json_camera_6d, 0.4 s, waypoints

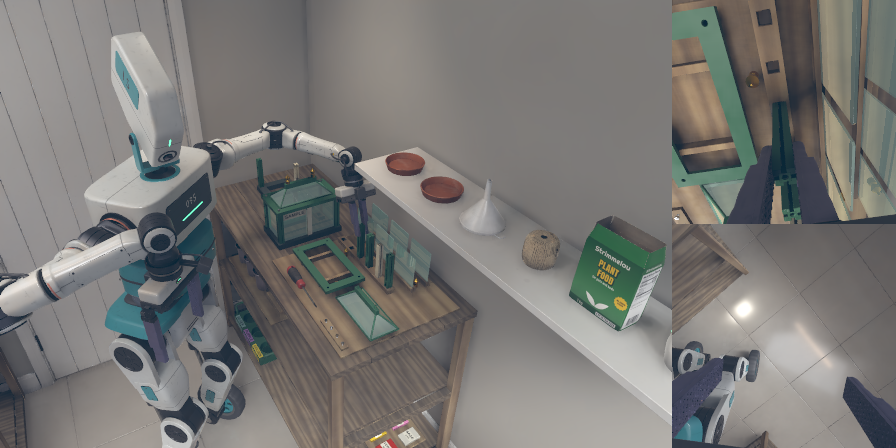R -330 231 1118, 0 83 56, -32 53 -79, 128. L 87 25 1791, 16 95 28, 88 -26 39, 20. Base. Camera 1159, 0 -83 -56
{"right": {"position": [-0.330, 0.231, 1.118], "rotation": [0.948, 0.177, -0.264, -0.318, 0.531, -0.785], "gripper": 0.128}, "left": {"position": [0.087, 0.025, 1.791], "rotation": [-0.441, -0.191, 0.877, 0.884, -0.264, 0.387], "gripper": 0.020}, "base": [0.000, 0.000, 0.000]}

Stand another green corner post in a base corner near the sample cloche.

{"right": {"position": [-0.331, 0.231, 1.118], "rotation": [0.948, 0.177, -0.264, -0.318, 0.531, -0.785], "gripper": 0.128}, "left": {"position": [0.016, -0.092, 1.776], "rotation": [-0.473, -0.068, 0.878, 0.850, -0.299, 0.434], "gripper": 0.000}, "base": [0.000, 0.000, -0.001]}
